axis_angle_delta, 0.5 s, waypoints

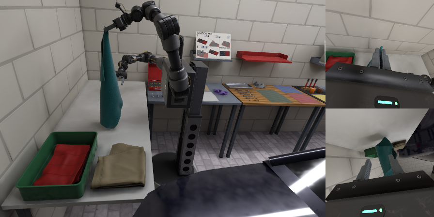R 494 -245 1026, 14 84 -53, -99 17 0, 50. L 524 84 1491, 87 -15 -47, -17 -99 -1, 4. Base. Camera 346 1347 1626, -14 -87 -46, -99 12 7

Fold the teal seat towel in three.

left position: 0.0 0.0 0.0; rotation: -0.11 -0.30 0.95 0.2; gripper: 0.3
base: 0.0 0.0 0.0
